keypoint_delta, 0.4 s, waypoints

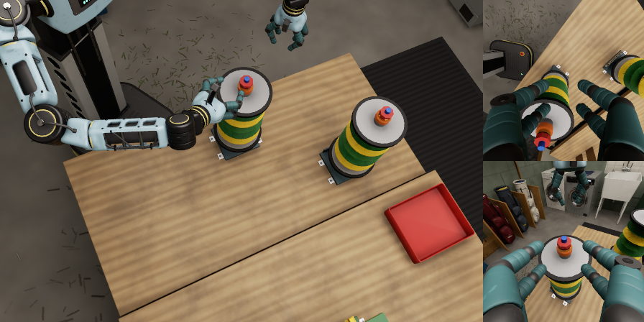R 53 1093 620, 51 44 74, 82 3 -58, 49, tips 19 -33 131, 19 33 131, -19 33 131, -19 -32 131. L 218 1121 821, 0 100 0, 91 0 -41, 36, tips 19 26 131, 19 -27 131, -19 -26 131, -19 26 131. Base. Camera 1589, 8 93 36, 100 -8 0

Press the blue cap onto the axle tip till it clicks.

R497499494496499502503500498i500500500m500500500r500500500 L501500501496501501504501497t500501500i500500500m500500500r500500500 B500500500
